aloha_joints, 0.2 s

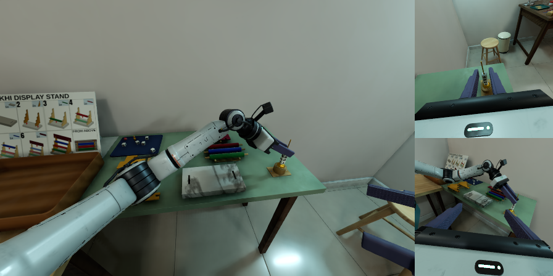R joints -10 43 44 136 -70 79 -26, 359 -233 184, 51 80 -33, 84 -55 -4, 128. L joints 66 3 -50 67 -108 57 -23, 624 -161 113, 31 -79 -53, -93 -37 0, 30. Torso joints 221. Base. Head 14 33. Camera 156 22 430, 81 20 -54, 24 -97 0
[1.161, 0.052, -0.881, 1.164, -1.889, 0.993, -0.410, 0.24, -0.177, 0.746, 0.768, 2.373, -1.214, 1.384, -0.454, 1.00, 0.221, 0.000, 0.000, 0.000, 0.244, 0.575]

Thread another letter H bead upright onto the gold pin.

[1.143, 0.106, -0.874, 1.238, -1.881, 1.011, -0.391, 0.24, -0.177, 0.747, 0.768, 2.374, -1.215, 1.383, -0.452, 1.00, 0.221, 0.000, 0.000, 0.000, 0.243, 0.574]
